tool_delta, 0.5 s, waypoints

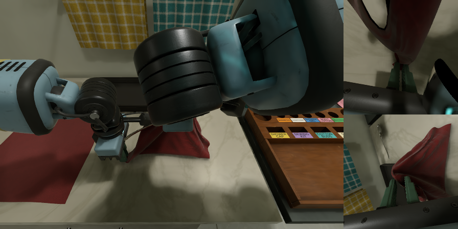R 13 227 266, 4 72 69, 2 69 -72, 19. L -143 394 222, 1 100 -1, 2 -1 -100, 7. Base. Head 0 45. Camera 1207, 0 71 71, 100 0 0

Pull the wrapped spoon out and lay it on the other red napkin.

R500501501500500500490 L499503510501496503502 B500500500
